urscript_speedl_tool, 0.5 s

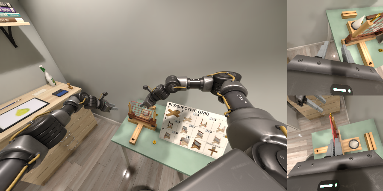R -16 504 506, -60 76 24, 38 0 93, 2. L -234 573 550, 53 70 48, 67 0 -74, 43. Base. Head -23 39. Camera 1521, 0 63 78, 100 0 0

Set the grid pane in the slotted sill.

speedl(in_tool([-0.029, 0.001, 0.036, 0.00, 0.00, 0.00]), a=5) # right
rq_move(254) # right
speedl(in_tool([0.000, 0.000, 0.000, 0.00, 0.00, 0.00]), a=5) # left
rq_move(155) # left
set_base([0.000, 0.000, 0.000])
set_head([0.00, 0.00])
